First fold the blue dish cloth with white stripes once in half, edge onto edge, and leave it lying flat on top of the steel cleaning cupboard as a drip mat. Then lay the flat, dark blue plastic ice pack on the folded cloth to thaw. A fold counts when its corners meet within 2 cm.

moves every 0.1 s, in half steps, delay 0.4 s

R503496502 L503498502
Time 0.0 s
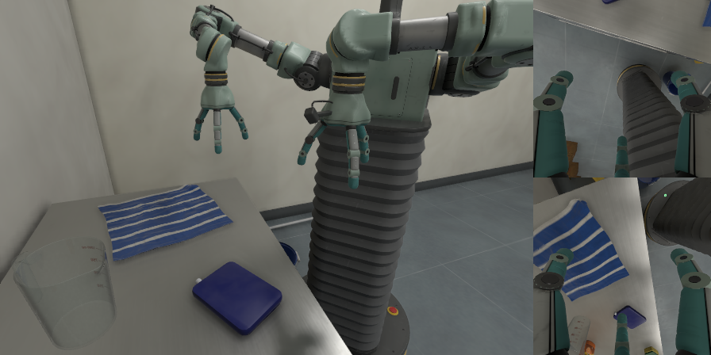C524 R467561446500600500590500457142t500418647i571541647m429541647e454483513 L537558389500600500410500543142t500582647i571459647m429459647e606495373

hold
R498496503500502500500
R491496506499504502500
R483494510499508502500
R475492514498512503500
R467490519498516503500
R461490524496518502500
R455490529496522502500
R450492533496524502500
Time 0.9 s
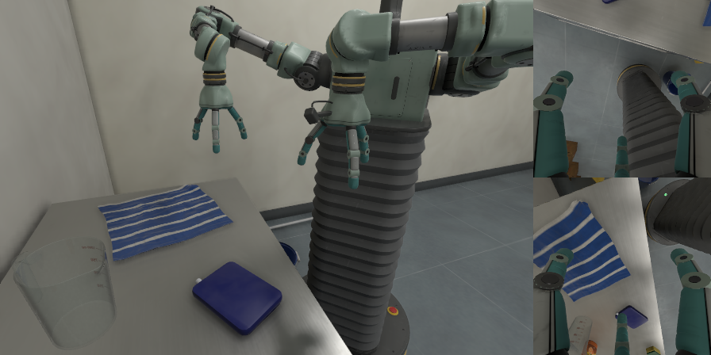C524 R464560447500600500589500455142t500418647i571541647m429541647e453484516 L537558389500600500410500543142t500582647i571459647m429459647e606495373

R446496538496526502500
R445500540497528500500
R447506541497530498500
R448512542495532497500
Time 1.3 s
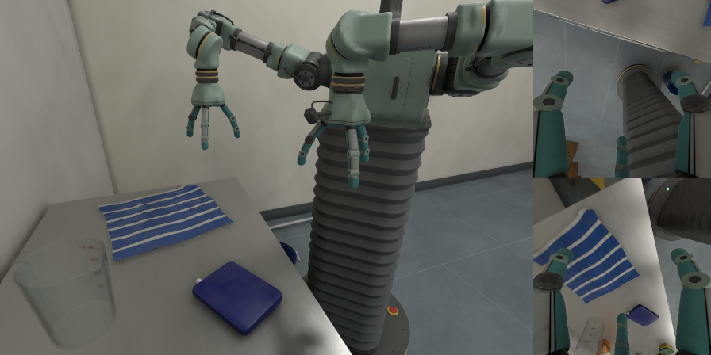C524 R458559450499600498585500447142t500418647i571541647m429541647e453487521 L537558389500600500410500543142t500582647i571459647m429459647e606495373

R454518541496532495500
R459524537497530493500
R465530532498528489500e496564519
R472538522499526487500e494576513
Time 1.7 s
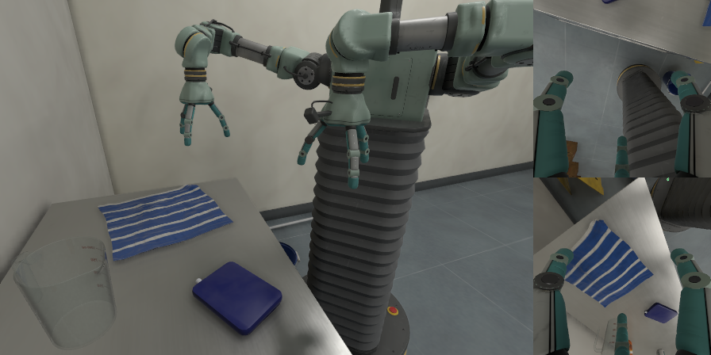C524 R448560457499600495573498432142t500418647i571541647m429541647e453496531 L537558389500600500410500543142t500582647i571459647m429459647e606495373

R481544513499526484500e490584500
R488546504500522486500e491588489
R494546491500520486500e487590476
R503546478502516484500e488590465 L504498501
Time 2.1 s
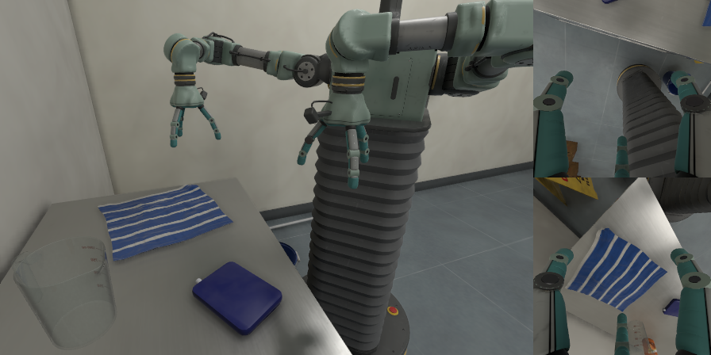C524 R441564462502600493562494422142t500418647i571541647m429541647e453504535 L537558389500600500410500543142t500582647i571459647m429459647e606495373

R510542465503512485500e487582449
R515536452503508485500e486574434
R518530439505506486500e485562424
R521520432505502489500e487554415
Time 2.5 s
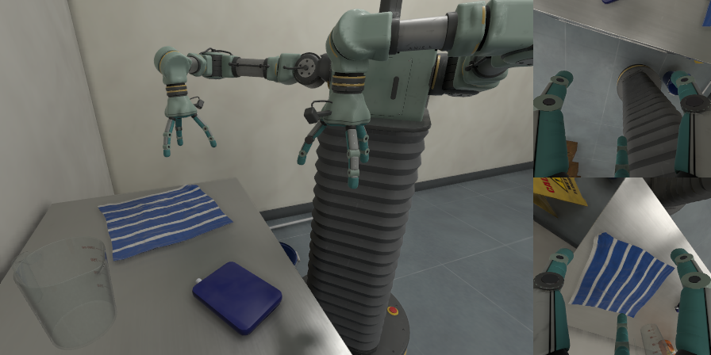C524 R438573462511599492548488413142t500418647i571541647m429541647e451521534 L537558389500600500410500543142t500582647i571459647m429459647e606495373

R523510426507500493500e488540409
R521502422507498497500e490530403
R515496420504496501500e492514404
R508490420502494504500e493502405
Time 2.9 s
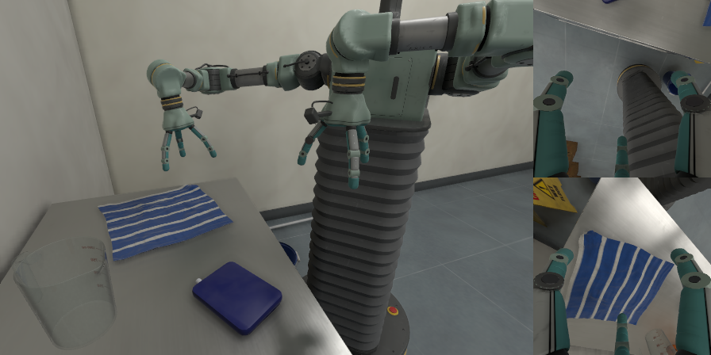C524 R439579455519598493543485411142t500418647i571541647m429541647e450530526 L537558389500600500410500543142t500582647i571459647m429459647e606495373

R499484421501492508500e496492412
R494478422501492513500e498482413
R490476427500492514500e499474421
R488470433500492517500
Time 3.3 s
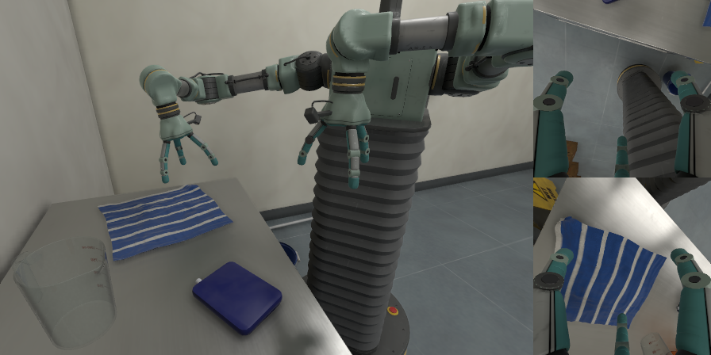C524 R442580442522597497543487411142t500418647i571541647m429541647e448535511 L537558389500600500410500543142t500582647i571459647m429459647e606495373

R488468440500492517500
R491466447500492517500
R491466454500494514500e505468447
R492468463500496514500
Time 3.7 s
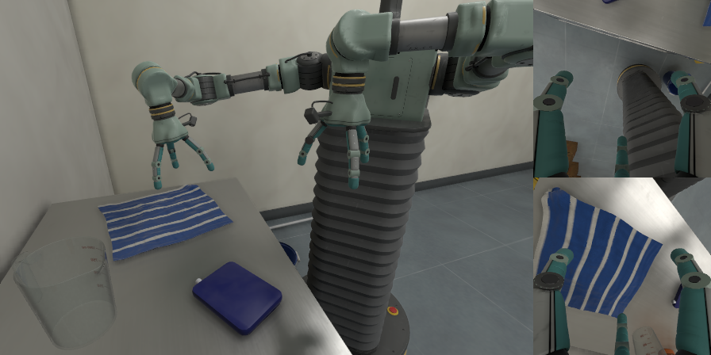C524 R441577427516599499548491413142t500418647i571541647m429541647e447531495 L537558389500600500410500543142t500582647i571459647m429459647e606495373

R492470470501496513500
R493474475500496510500
R495478482500498507500
R499484487
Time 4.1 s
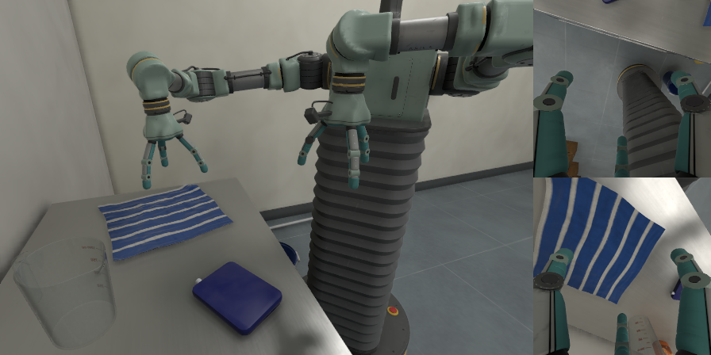C524 R438572418507600500552496415142t500418647i571541647m429541647e448526486 L537558389500600500410500543142t500582647i571459647m429459647e606495373

R501490496499500504500
hold
hold
hold
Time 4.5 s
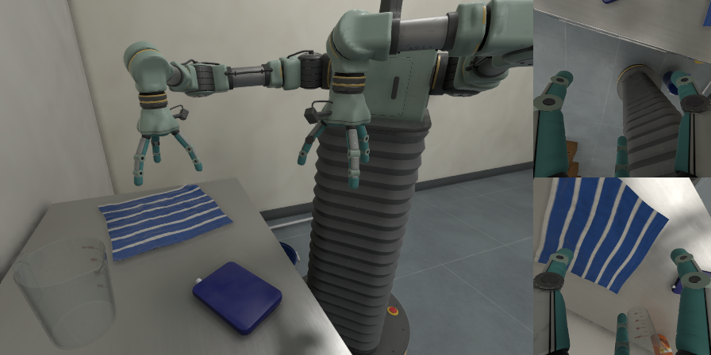C524 R436569414501600500554499416142t500418647i571541647m429541647e448523482 L537558389500600500410500543142t500582647i571459647m429459647e606495373

R504496501
hold
R507494500
R509492501
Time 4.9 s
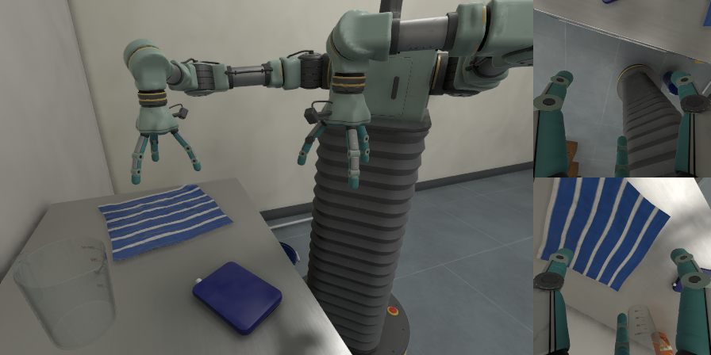C524 R436568413500600500554500416142t500418647i571541647m429541647e448523482 L537558389500600500410500543142t500582647i571459647m429459647e606495373

hold
hold
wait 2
R502502501 L502502501
R502512501e501512491 L503514502e497520500
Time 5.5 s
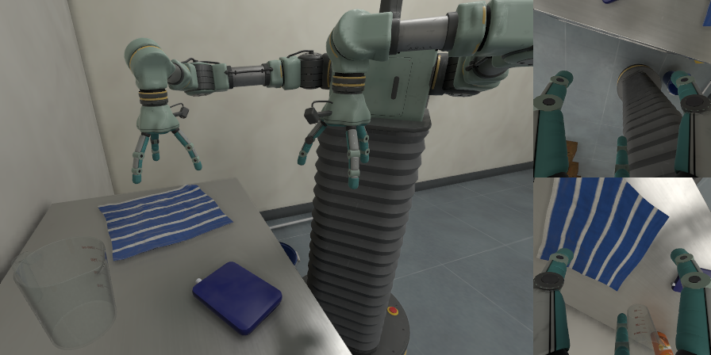C524 R436568413500600500554500416142t500418647i571541647m429541647e448523482 L537558389500600500410500543142t500582647i571459647m429459647e606495373

R503530502e501530491 L503530502e497536500
R503548502e502548494 L503550502e497554500
R503562502e502560494 L503562500e496564499
R503560502e503560492 L503560500e496562499
R503550502e503554492 L504552501e497556500
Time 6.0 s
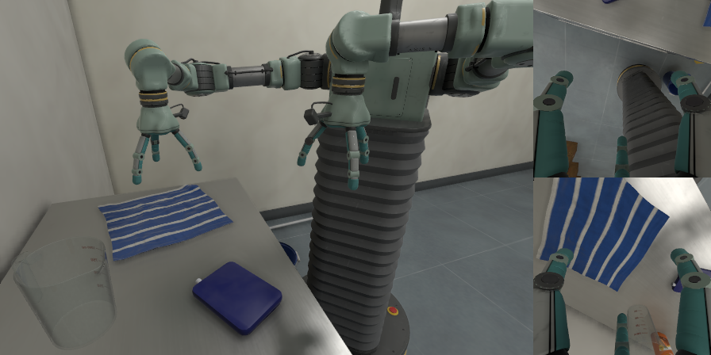C524 R436569413500600500554500416142t500418647i571541647m429541647e448523482 L537559389500600500410500543142t500582647i571459647m429459647e606495373

R504546501e501552491 L503546502e497552500
R504544501e501550491 L503546502e497552500
R504544501e501550491 L503546502e497552500
R503546502e501550491 L503548502e497552500
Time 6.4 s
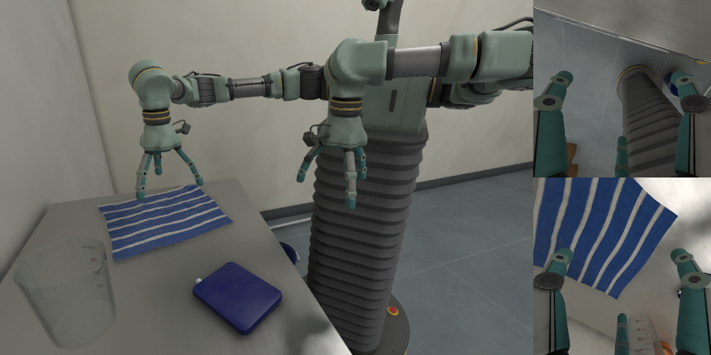C524 R436580413500600500554500416142t500418647i571541647m429541647e448534482 L537570389500600500410500543142t500582647i571459647m429459647e606507372

R502546501e501550491 L503548502e497552500
R503544502e501548491 L502544501e497550500
R503532502e501542491 L502532501e498542503
hold
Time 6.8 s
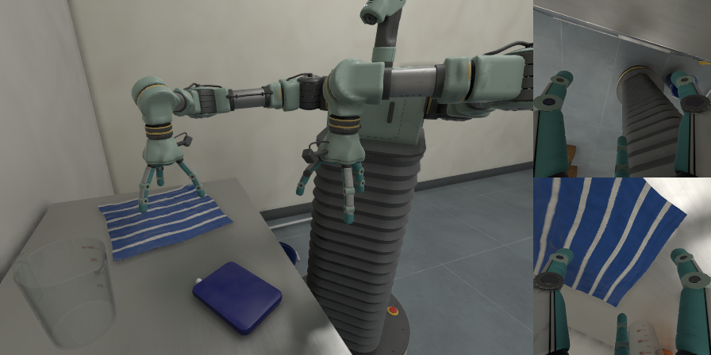C524 R436589413500600500554500416142t500418647i571541647m429541647e448542482 L537579389500600500410500543142t500582647i571459647m429459647e606515372

R503504502 L504504501
hold
hold
hold
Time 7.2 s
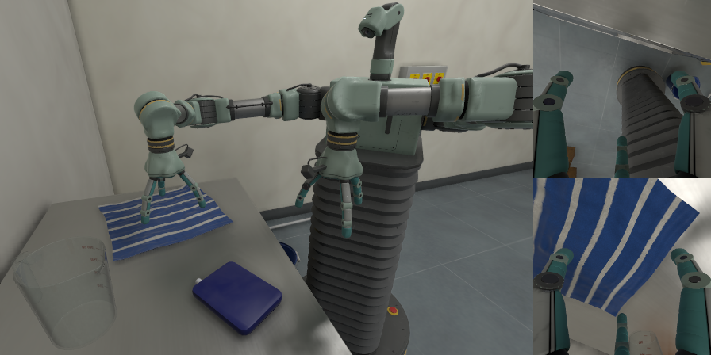C524 R436595414500600500554500416142t500418647i571541647m429541647e448550482 L537585389500600500410500543142t500582647i571459647m429459647e606522373

hold
R503500500
R503510500
R502526501
R500548503
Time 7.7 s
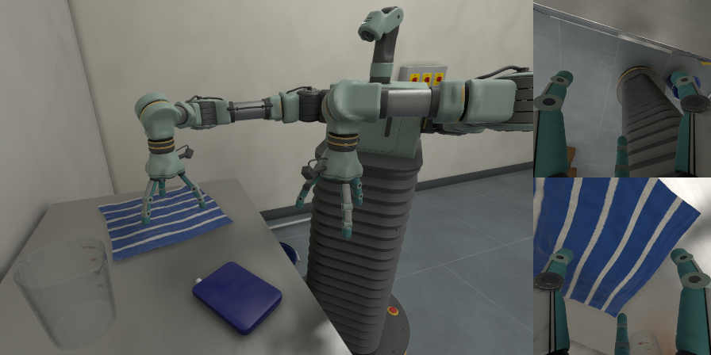C524 R436595414500600500554500416142t500418647i571541647m429541647e448550482 L537585389500600500410500543142t500582647i571459647m429459647e606522373

R499564502
R499560502
R499548502
R502534501
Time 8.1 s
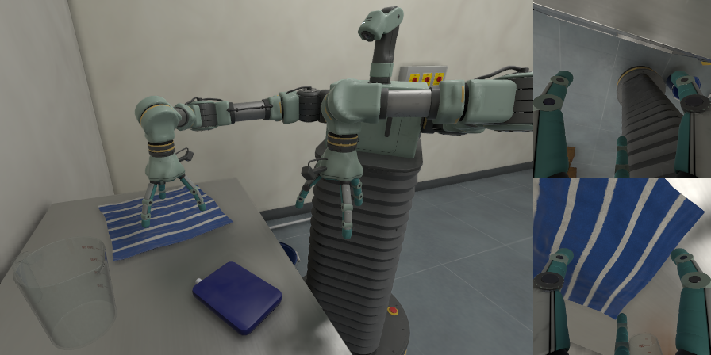C524 R436599413500600500554500416142t500418647i571541647m429541647e448552482 L537585389500600500410500543142t500582647i571459647m429459647e606522373

R502524501
R502514501
hold
R503502502
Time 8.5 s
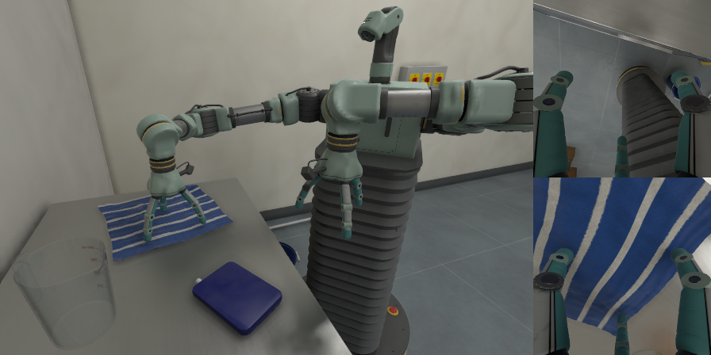C524 R436609414500600500554500416142t500418647i571541647m429541647e449557483 L537585389500600500410500543142t500582647i571459647m429459647e606522373

hold
hold
R519502504500492500500
R538502505500484500500
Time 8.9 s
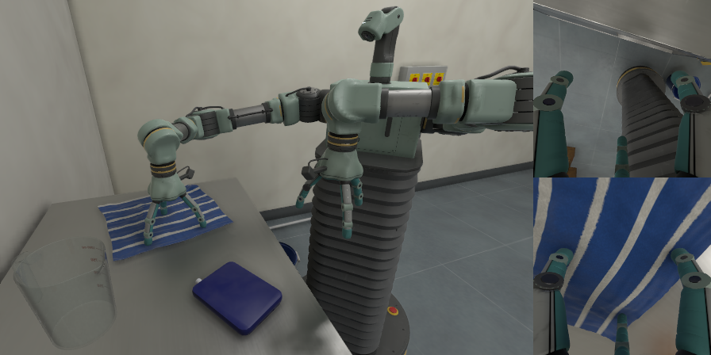C524 R436610413500600500554500416142t500418647i571541647m429541647e449558483 L537585389500600500410500543142t500582647i571459647m429459647e606522373

R560502508500474500500
R576502514502468501500
R584502520502462501500
R586502524500460500500
R585502528501460498500
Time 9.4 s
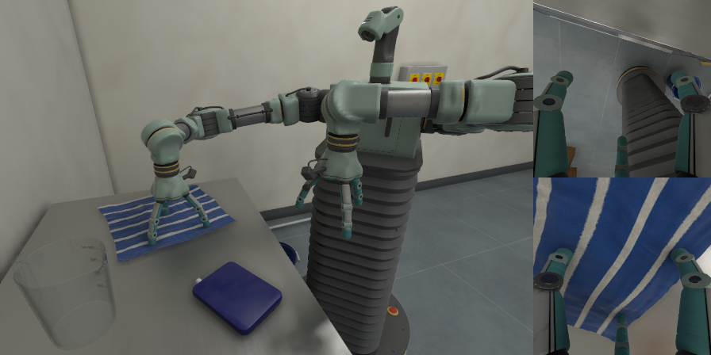C524 R440610414500600499560500420142t500417646i571541647m429541647e449558484 L537585389500600500410500543142t500582647i571459647m429459647e606522373

R583502531501462498500t500501500
R573502532502466501500
R560502530500472500500i500499500
R539502520500482500500t500501501
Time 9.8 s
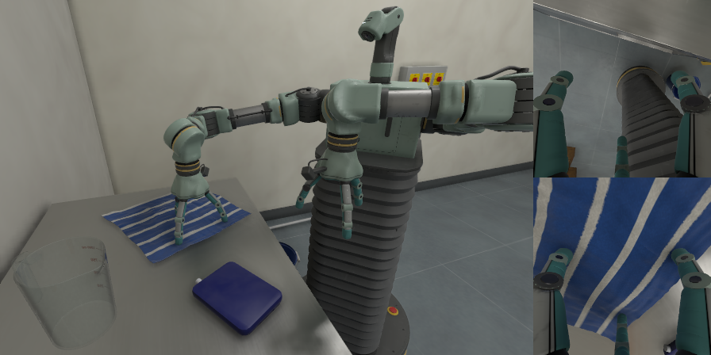C524 R452610416500600499574500433142t500417646i571541646m429541647e448559486 L537585389500600500410500543142t500582647i571459647m429459647e606522373

hold
hold
Rt500502501i500499501
hold
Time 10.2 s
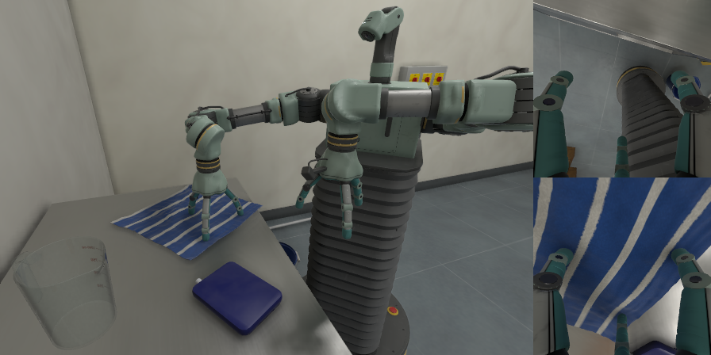C524 R463610421500600499585500448142t500418646i571541646m429541646e448559489 L537585389500600500410500543142t500582647i571459647m429459647e606522373

hold
R510502507500496500500 L496498502500500503500t500492500i493504500m507504500
R515502510500494500500 L486498502501498506500t500488500i489506500m511506500
R518502513500492500500 L472500502501496508500t500489500i490506500m510506500
R518500513500492500500 L460500501503496510500t500491500i491505500m509505500
R515490510500492500500i499500500 L446502501505494513500t500494500i490506500m510506500
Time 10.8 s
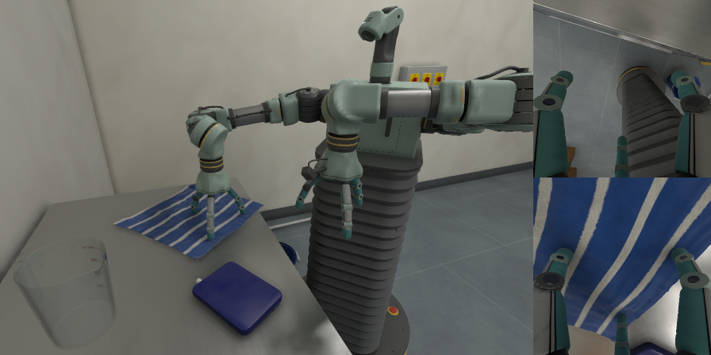C524 R464610421500600500586500449142t500418647i571541647m429541647e448559490 L537585389500600500410500543142t500582647i571459647m429459647e606522373

R511478508t500502500 L433502502506494516500t500495500i490506500m510506500
R507464505 L426502502506492519500t500495500i491505500m509505500
R502454501t500499499 L423502502506492519500t500493500i490506500m510506500
R493444500500498500500 L423502502505492521500t500492500i490506500m510506500
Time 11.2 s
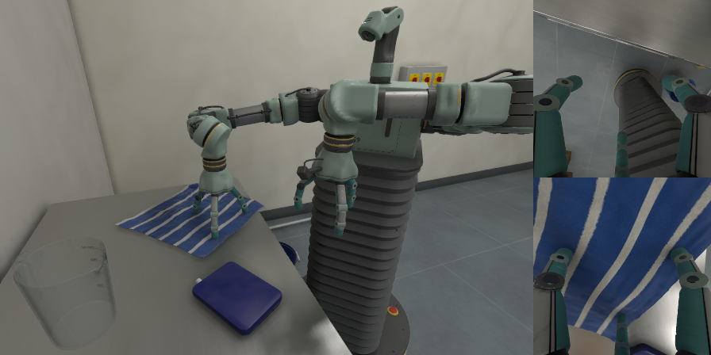C524 R466610423500600500588500453142t500418647i571541647m429541647e448559490 L533586389497600501409497541121t500569647i559466647m441466647e604524373

R480438498500494500500i501500500 L423502502505492521500t500492500i490506500m510506500
R455440495500484500500 L423504502505492521500t500492500i490506500m510506500
R431450493500474500500 L423504502505492521500t500492500i490506500m510506500
R408466492502466501500 L423506502505492521500t500492500i489506500m511506500
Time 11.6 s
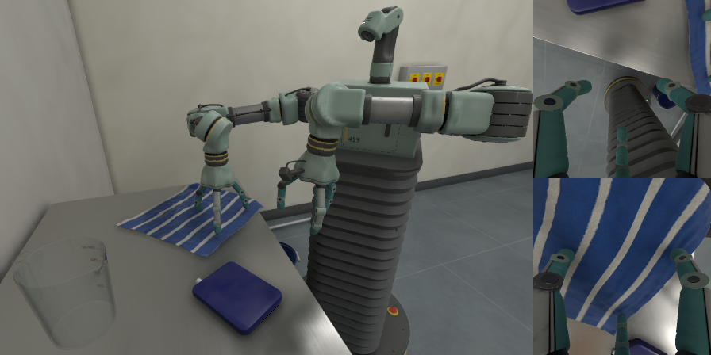C524 R467605423500600500589500455142t500419647i570541647m429541647e447556490 L519586389486599505408485537094t500560647i546474647m454474647e596529375

R393480489500462500500 L423506502506492519500t500489500i495503500m505503500
R386488488499458502500 L423508502508492520500t500488500i496502500m504502500
R384490487499458502500 L423510502508492520500t500488500
R383490489499456502500 L424514503505492521500t500497499i494503498m506503498
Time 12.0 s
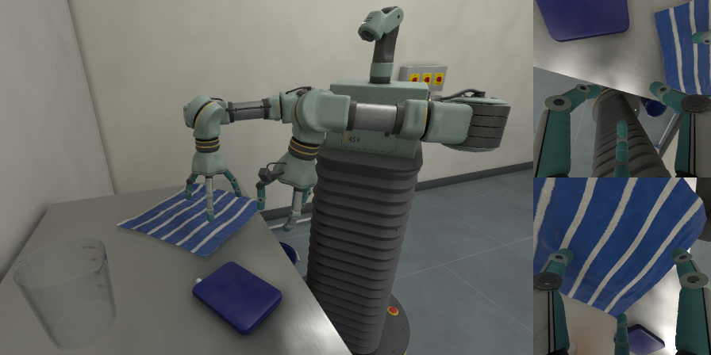C524 R461597423501600500592499461142t500418646i571541647m429541647e447551491 L507587389476597507409475532072t500551647i535480647m465480647e591533377

R383490486500456503500 L424516503505492521500t500491497i486508495m514508495
R383494486500456503500 L427520503505492521500t500496499i497502499m503502499
R384498487500458503500 L431520501505492521500t500492498i494503498m506503498
R389504488499460502500 L440520502505494518500t500501502i507496503m493496503
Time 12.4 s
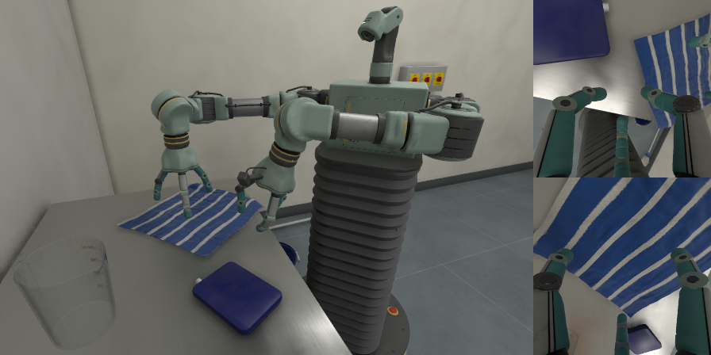C524 R442594421501600500599499484142t500418646i571541647m429541647e447547490 L493589389465593510411464527053t500537647i529483647m471483647e584538381

R398510489499462502500 L450520502504494515500t500502501
R418510491499468502500 L463516501502496511500
R440510495500474503500 L474510502501496508500
R468506497 L486504502501498506500
